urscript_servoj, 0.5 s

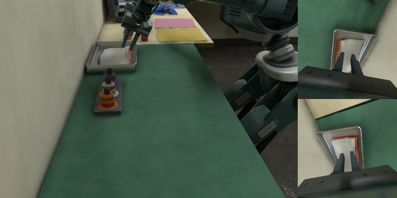R joints 73 58 -70 109 -108 75 -43, 517 -236 92, 40 17 -90, -91 -1 -41, 19. L joints 103 14 -106 94 -103 63 -5, 517 -33 93, 41 -17 -90, 91 1 42, 21. Torso joints 269. Base. Camera 478 1162 449, -3 -89 -45, -100 4 -1
servoj([1.2738, 1.0175, -1.2177, 1.9075, -1.8838, 1.3030, -0.7509]) # right
rq_move(212) # right
servoj([1.7952, 0.2359, -1.8543, 1.6462, -1.7890, 1.0966, -0.0956]) # left
rq_move(205) # left
set_torso([0.269])
set_base([0.000, 0.000, 0.0000])

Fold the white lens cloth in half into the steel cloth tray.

servoj([1.3343, 1.0474, -1.1832, 1.9827, -1.7758, 1.4289, -0.7106]) # right
rq_move(134) # right
servoj([1.8783, 0.3239, -1.8125, 1.7711, -1.6389, 1.1587, -0.1066]) # left
rq_move(127) # left
set_torso([0.268])
set_base([0.000, 0.000, 0.0001])
